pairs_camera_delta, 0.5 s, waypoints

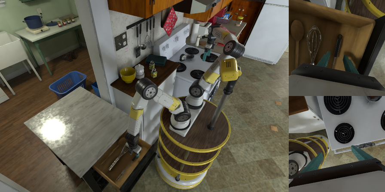R 593 -374 1542, 1 72 69, 58 -57 58, 110. L -78 455 1238, 1 72 69, 81 40 -43, 50. Camera 1992, -1 -72 -69

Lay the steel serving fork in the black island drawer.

R: position x=+0 y=+0 z=+0 rotation rx=+0.0 ry=-0.1 rz=+0.1 | L: position x=-1 y=-84 z=-80 rotation rx=+0.0 ry=+0.1 rz=-0.2
